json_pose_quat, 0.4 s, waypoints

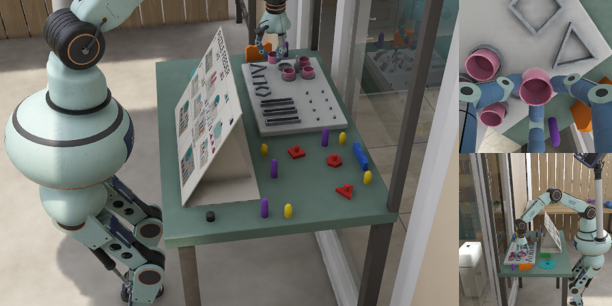R 527 281 77, -1 0 -100, -28 96 0, 29, tips 0 -24 146, 20 14 146, -15 10 145. Base. Camera 219 -1295 978, 7 77 -63, 99 -12 -3
{"arm": {"position": [0.527, 0.281, 0.077], "rotation": [0.002, 0.141, -0.990, -0.002], "gripper": 0.029, "thumb": [0.000, -0.024, 0.146], "index": [0.020, 0.014, 0.146], "middle": [-0.015, 0.010, 0.145]}, "base": [0.000, 0.000, 0.000]}

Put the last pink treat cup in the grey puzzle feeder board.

{"arm": {"position": [0.564, 0.283, 0.065], "rotation": [-0.002, 0.137, -0.991, 0.000], "gripper": 0.014, "thumb": [0.000, -0.012, 0.141], "index": [0.009, 0.001, 0.139], "middle": [-0.008, 0.004, 0.141]}}
